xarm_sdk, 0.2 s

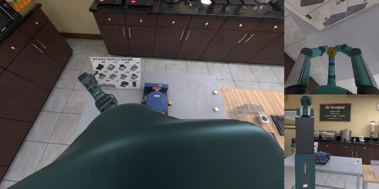R 607 249 104, 0 0 -100, -95 -31 0, 21, tips 0 -18 152, 16 9 152, -16 9 151. Base. Camera 89 -18 845, 41 -13 -90, -30 -95 0
arm.set_servo_cartesian([606.7, 249.1, 103.7, -179.7, 0.1, -71.9])
arm.set_gripper_position(118)
arm.move_thumb(0.0, -18.2, 151.7)
arm.move_index(16.2, 9.4, 151.8)
arm.move_middle(-16.3, 9.4, 151.3)
base.move(0.0, 0.0, 0.0)

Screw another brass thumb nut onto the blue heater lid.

arm.set_servo_cartesian([606.7, 249.2, 124.8, -179.7, 0.1, -71.9])
arm.set_gripper_position(33)
arm.move_thumb(0.0, 3.7, 139.8)
arm.move_index(-11.8, -6.7, 131.7)
arm.move_middle(10.7, -6.6, 132.3)
